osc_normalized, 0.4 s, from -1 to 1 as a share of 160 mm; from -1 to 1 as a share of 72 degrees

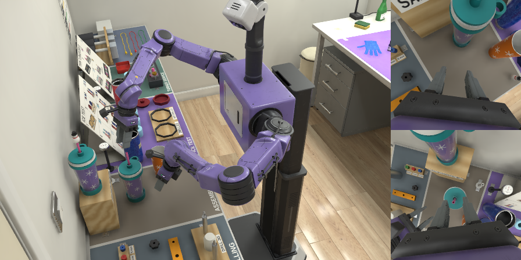R 559 -36 1093, 28 13 -95, 42 -91 0, 34. L 449 81 950, 32 -28 -91, -66 -75 0, 46. Base. Camera 547 1139 2019, -18 -77 -62, -96 27 -6

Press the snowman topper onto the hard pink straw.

[0.214, -0.503, 0.157, 0.008, -0.041, -0.136, 0.29, -0.349, -0.475, -0.098, 0.002, -0.003, -0.270, 0.03, 0.000, 0.000, 0.000]
